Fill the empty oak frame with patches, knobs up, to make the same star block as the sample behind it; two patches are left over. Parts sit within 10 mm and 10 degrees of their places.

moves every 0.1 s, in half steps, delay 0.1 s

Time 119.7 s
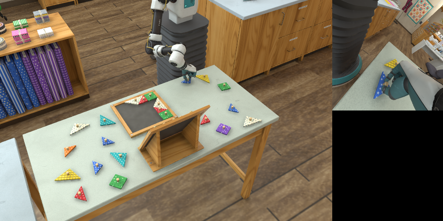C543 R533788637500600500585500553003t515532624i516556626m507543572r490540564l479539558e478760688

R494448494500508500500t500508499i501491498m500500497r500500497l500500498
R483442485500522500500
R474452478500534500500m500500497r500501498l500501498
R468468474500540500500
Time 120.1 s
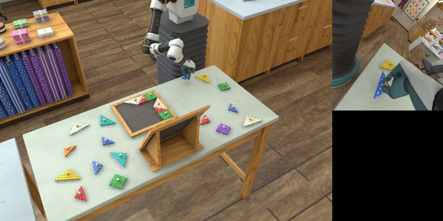C543 R531778635500600500590500544002t515533625i516556627m507544568r491540561l479539555e473757684

R468482474500540500500
R468488472500540498500t501508497r499501499l500501499
R470492472500540498500
R468492472500540500500
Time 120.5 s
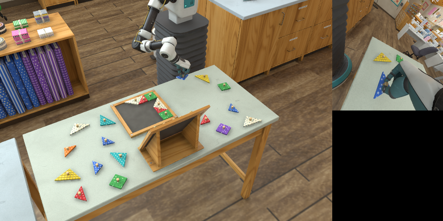C543 R524775628500600500599500516002t515533625i516556627m507544566r490541560l479541554e458749683

R470492474498540500500
R470494472498540500500
R468494472500540500500
R468494472500540500500
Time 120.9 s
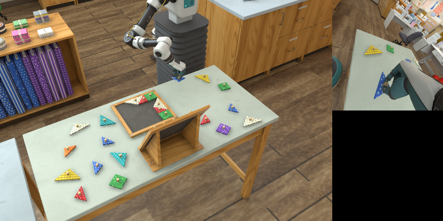C543 R517774622500600500599500487002t515533624i516556626m507544566r490541559l478541553e446741684

R468494472500540500500
R470496472500540500500
R470496472498540500500
R470496472498540502500
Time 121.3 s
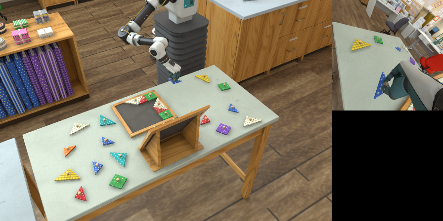C543 R511774616501600501591500460002t515533624i516556626m507544566r490541559l478541553e437733684

R470496472500540502500
R470496472500540500500
R468498472500540500500
R468498472500540500500
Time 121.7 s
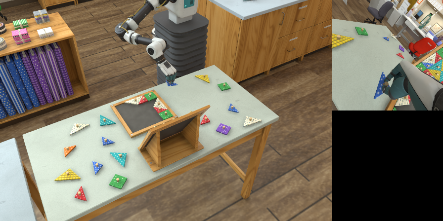C543 R504773610500600500576500435002t515533624i516556626m507544566r490541559l478541553e433728685

R470498470498540500500
R468500470498540502500
R468500472500542502500
R470500472500540500500
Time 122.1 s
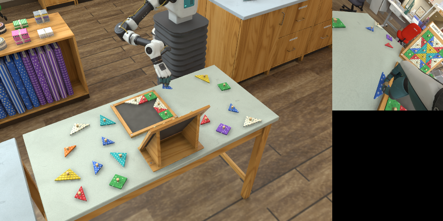C543 R497774604500600500555500416002t515533624i516556626m507544566r490541559l478541553e432728686

R470500472500540500500
R470500472500540500500
R470500472500540502500
R470502472500540502500
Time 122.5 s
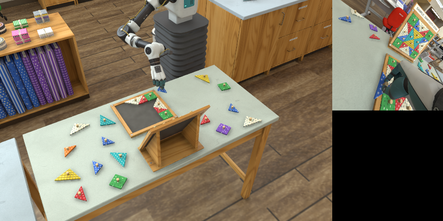C543 R490774597501600500528500404002t515533624i516556626m507544566r490541559l478541553e435733686

R470502472500540502500
R468502472498540502500
R468502472498540500500
R470504472500540500500t502508498m500501500
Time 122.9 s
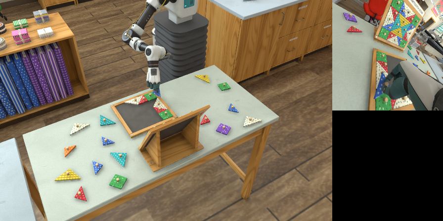C543 R483775591500600500499500400002t515533624i516556626m507544566r490541559l478541553e443740685

R470506472500538502500
R472512476500536502500
R479518481498530502500
R485522487498522500500
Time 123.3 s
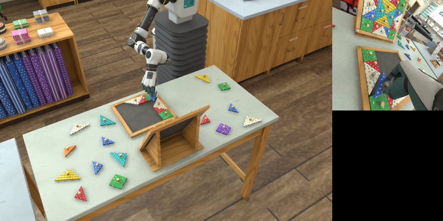C543 R477778585500600501473501404003t515533624i516556626m507544566r490541559l478541553e451745682

R491518493500514500500
hold
hold
R500496502
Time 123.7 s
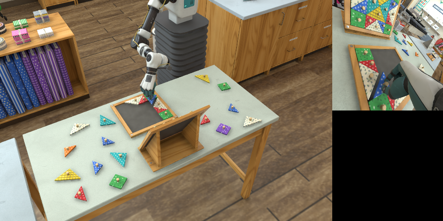C543 R476781583500600500465500406003t515533624i516556626m507544566r490541559l478541553e456748682

hold
R500498502
R502510500498496502500
R502522500498492502500
R502524502500494500500
R500520502
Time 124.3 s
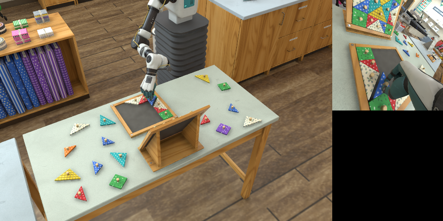C543 R476784583499600500468499405003t515533624i516556626m507544566r490541559l478541553e457749682

R502512504
R504506506
R507502510
R509500513
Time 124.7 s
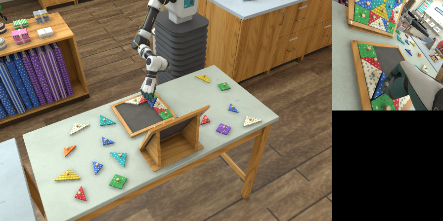C543 R476787584500600500468500405003t515533624i516556626m507544566r490541559l478541553e457750683

Rt500507499i502491497
R504498506
hold
hold
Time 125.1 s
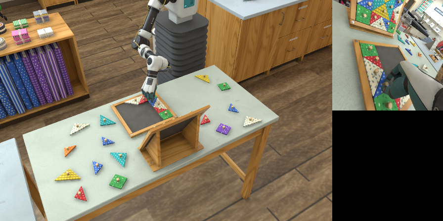C543 R477788585500600500468500405003t515532625i517556626m507544566r490541559l478541553e457750685

Rt500506499i500493498
R500496502t500502499i500498499
R500494502t500499500i500501500
R500492502t500496500i500503500
R502488502t500495500i500505500
R502480502t500485499i499518498m500500502r500500502l500500502
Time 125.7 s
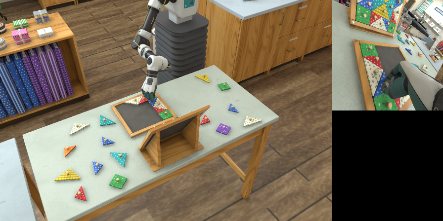C543 R477787585500600500468500405005t515531625i516558627m507544566r490541559l478541553e457750684

R506466504500496500500t500490499i499515499r500499505l500500503
R514454505500492500500t500495499i499510499l501498505
R539456513500482500500m500499505r500499504l501498503
R563464520500470500500i500499500r500500502l501499503
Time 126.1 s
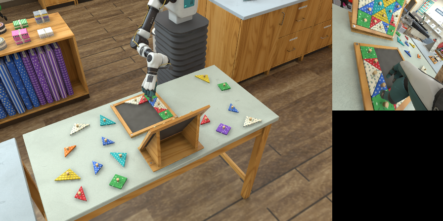C543 R478782586500600500471500404024t515520624i515573625m507544568r490540563l478540557e455748683

R580476525500462500500m499499505r500500502
R582482526500460500500l500500501
R586486526500460500500
R584488526500460500500
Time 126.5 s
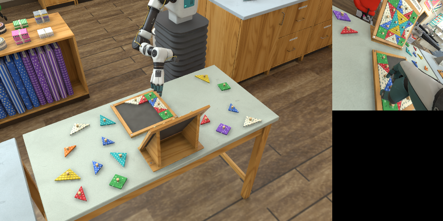C543 R492777590499600500495500400022t515521624i515573625m506543574r490540566l479539559e459751684

R584490526500460500500
R584492528500460498500
R584490526500460498500
R582492526500460500500
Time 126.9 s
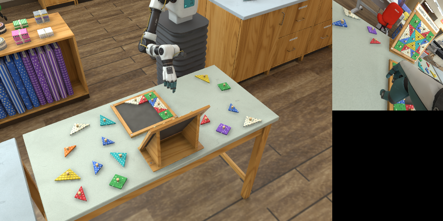C543 R509775596500600499523500403022t515521624i515573625m506543574r490540566l479539559e469756686

R584494526500458500500
R586494528500458500500
R584494526500460500500
R582496526502460500500
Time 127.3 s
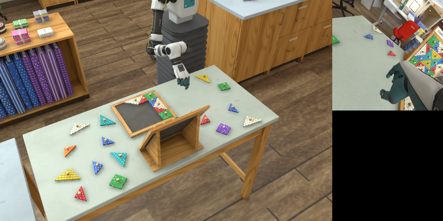C543 R526774601500600499551500414022t515521624i515573625m506543574r490540566l479539559e482760686

R582498526502460500500
R582500526500460500500
R584500528500460500500
R584500528500460500500
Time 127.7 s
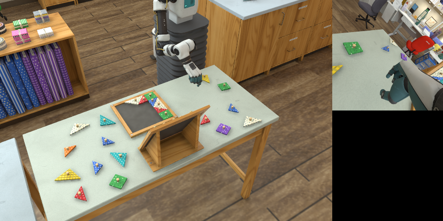C543 R543774607499600500573500432022t515521624i515573625m506543574r490540566l479539559e497761687

R582502528500460498500
R582504528500460498500
R582504526500460500500
R584504526500460500500
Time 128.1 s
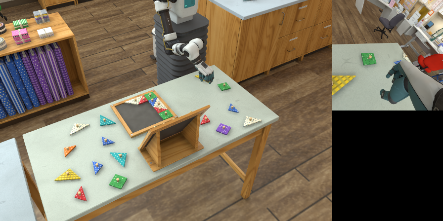C543 R560776612500600500590500456022t515521624i515573625m506543574r490540566l479539559e511759688

R582506528500460500500
R580506529500460500500
R576508527500462500500
R568510521500468500500
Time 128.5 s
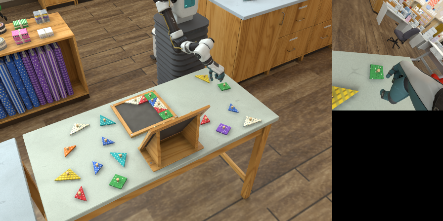C543 R578777618499600500599501484022t515521624i515573625m506543574r490540566l479539559e525754687

R553514518500476498500
R537514514500484498500
R517510509500490500500
hold
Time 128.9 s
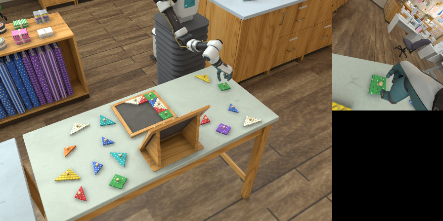C543 R589781621500600500600500502022t515521624i515573625m506543574r490540566l479539559e532750687

hold
hold
R502514502500502500500t500504500i500495500
R502530502
